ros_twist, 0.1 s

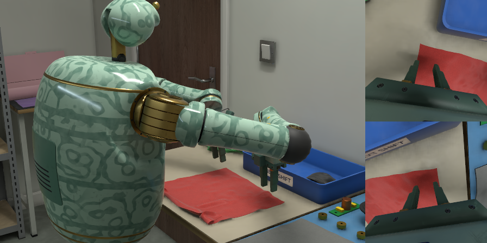R 508 -131 857, 6 1 -100, -7 -100 -1, 36. L 525 148 863, 16 -2 -99, -6 -100 1, 36. Base. Camera -488 -1200 1491, 52 81 -28, 84 -54 -2

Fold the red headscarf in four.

right_twist: {linear: {x: 0.042, y: -0.018, z: -0.101}, angular: {x: 0.00, y: 0.03, z: -0.11}}
right_gripper: {position: 0.036}
left_twist: {linear: {x: 0.073, y: -0.015, z: -0.102}, angular: {x: 0.01, y: -0.11, z: -0.11}}
left_gripper: {position: 0.036}
cmd_vel: {linear: {x: 0.000, y: 0.000}, angular: {z: 0.00}}
